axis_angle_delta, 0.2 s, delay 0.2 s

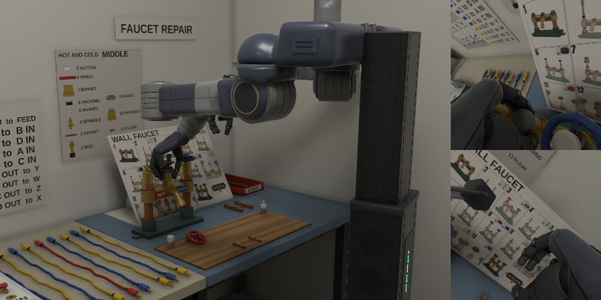R 490 -305 1092, 0 0 -100, 99 -13 0, 28, tips 15 25 124, 23 68 125, 6 68 125, -10 40 66, -21 39 59. L 542 -80 985, 0 -1 -100, -82 -57 0, 21, tips 15 -28 124, 24 -65 125, 6 -64 125, -10 -41 58, -21 -40 53. Base. Camera -394 1159 1380, 50 -84 -20, -86 -51 0

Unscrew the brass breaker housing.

right position: 0.0 0.1 0.0; thumb: 0.0 0.0 0.0; index: 0.0 0.0 0.0; ring: 0.0 0.0 -0.1; little: 0.0 0.0 -0.1
left position: 0.0 0.1 0.0; rotation: 0.02 0.01 1.00 13.1; gripper: 0.7; thumb: 0.2 -1.7 -0.5; index: -0.1 0.8 -0.2; middle: -0.1 0.8 -0.3; ring: 0.0 -0.1 -0.1; little: 0.0 -0.1 -0.2
base: 0.0 0.0 0.0
